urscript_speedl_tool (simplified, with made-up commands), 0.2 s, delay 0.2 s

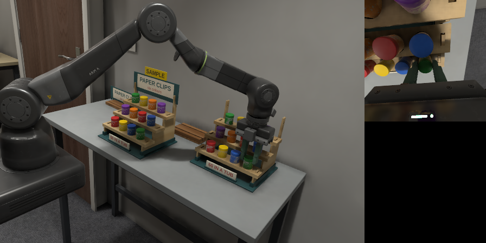R 261 447 816, 0 100 1, 77 0 -64, 32. Base. Camera 1358, 3 38 92, 100 -9 0

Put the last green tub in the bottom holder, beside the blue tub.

speedl(in_tool([0.001, 0.000, -0.004, 0.00, 0.00, 0.00]), a=5)
rq_move(147)
set_base([0.000, 0.000, 0.00])
